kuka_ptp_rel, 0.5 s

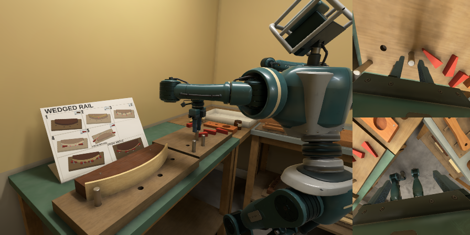R joints 106 42 -88 113 -74 97 -107, 391 -144 251, 0 0 -100, 0 -100 0, 110. L joints 89 57 -96 109 87 -83 86, 433 256 96, -1 0 -100, 56 -83 0, 36. Torso joints 332. Base. Camera -487 716 437, 91 -33 -26, -34 -94 2

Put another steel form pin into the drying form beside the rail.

L: PTP_REL {A1 -1.53, A2 -0.25, A3 -0.52, A4 -0.45, A5 -1.33, A6 1.46, A7 -0.01}
